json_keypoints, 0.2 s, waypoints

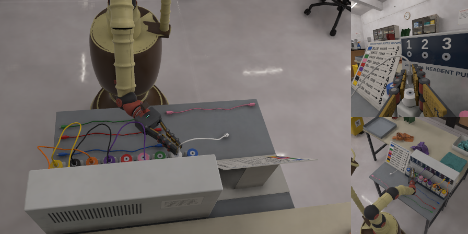R 666 314 892, 64 77 1, 77 -64 1, 14. Base. Camera 1243 291 1904, -57 1 -82, -10 99 8
{"arm": {"points": [589.1, 221.9, 890.6, 653.2, 324.7, 892.0, 679.2, 302.9, 892.4]}, "base": [0.0, 0.0, 0.000]}

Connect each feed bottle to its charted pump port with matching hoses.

{"arm": {"points": [587.5, 220.3, 874.8, 656.8, 318.8, 876.3, 672.4, 305.7, 876.5]}, "base": [0.5, -0.5, 0.000]}
